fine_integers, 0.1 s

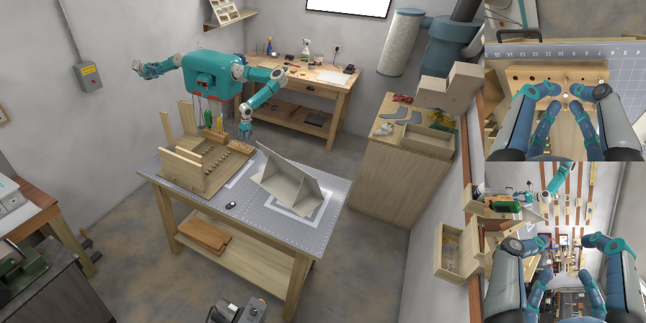R 351 -192 1409, 0 100 0, 71 0 71, 56, tips 0 -34 123, 35 0 123, 0 35 123, -35 0 123. L 308 465 1063, 1 0 -100, -69 72 -1, 20, tips 0 17 123, 16 0 123, 0 -17 123, -17 0 123. Base. Camera 1657 1228 2123, -67 -39 -63, -50 86 0
35094,-19222,140930,-7319,-17583,-17597,5564,0,-3438,12339,3486,0,12327,0,3466,12283,-3452,0,12322,30794,46533,106276,-11668,29127,-74,1973,0,1660,12333,1618,0,12286,0,-1653,12300,-1667,0,12323,0,0,0

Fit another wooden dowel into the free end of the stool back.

35081,-19225,140920,-7318,-17584,-17598,5558,0,-3372,12336,3457,0,12322,0,3413,12279,-3424,0,12317,30852,46534,105658,-11668,29126,-77,2012,0,1656,12335,1652,0,12300,0,-1687,12314,-1701,0,12337,-11,0,-1
